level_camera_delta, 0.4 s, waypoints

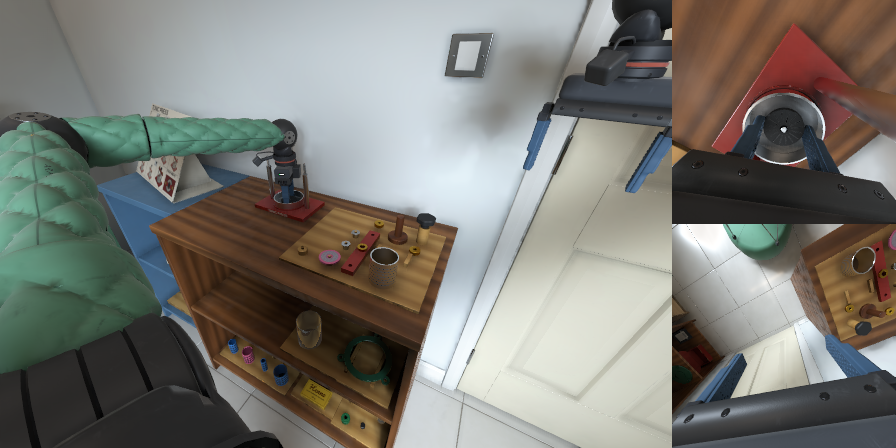R 349 150 375, 0 100 0, -74 0 68, 110. L -159 424 824, 0 100 0, 7 0 100, 53. Camera 1260, 0 54 84, 100 0 0

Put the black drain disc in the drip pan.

R500500500500500500500 L500502500500500499496
